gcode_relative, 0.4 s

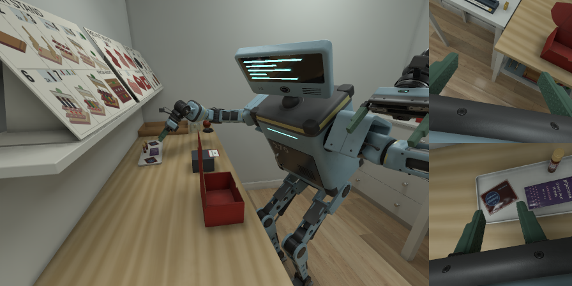R 604 -471 127, 64 -9 -76, -20 -98 -5, 44. L 285 375 338, 74 0 -67, -5 -100 -5, 110. Base. Camera 812 565 478, -44 -83 -35, -88 47 -1

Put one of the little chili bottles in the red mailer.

T1 G91 G1 X36.7 Y-83.1 Z-15.2 A-1.8 B0.3 C-7.7 S44.0
